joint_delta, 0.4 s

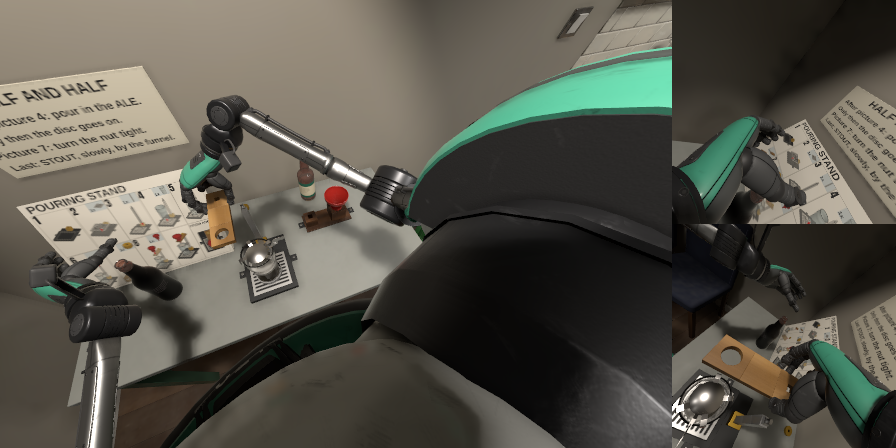R joints 38 22 -32 92 60 -82 -33, 496 -56 296, 0 1 -100, 35 94 1, 42, tips 15 17 124, 24 74 126, 6 74 125, -10 42 56, -22 42 51. L joints 0 18 -20 106 133 46 -35, 560 207 293, 90 -34 -26, -35 -94 -1, 88, tips 15 5 124, 21 -98 126, 4 -98 125, -13 -98 121, -28 -97 106. Torso joints 412. Base. Head -41 56. Camera 57 -47 710, 42 -37 -83, -66 -75 0

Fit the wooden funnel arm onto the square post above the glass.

R492507505502505502494485t504537488i498479495m499483495r500500500l501500500 Lt500500500i500501500m500500500r500500500l500499500 B500500500 E501500
